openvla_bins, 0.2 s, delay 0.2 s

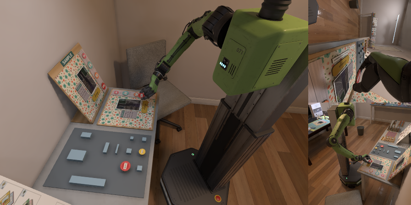R -72 -46 1026, -82 51 26, 18 67 -72, 27, tips 15 17 125, 15 76 125, 6 44 67, -10 42 59. Base. Camera 761, 4 -72 -69

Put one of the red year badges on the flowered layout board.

139 121 147 130 127 128 33 128 128 128 128 128 128 128 128 128 128 128 128 128 128 128
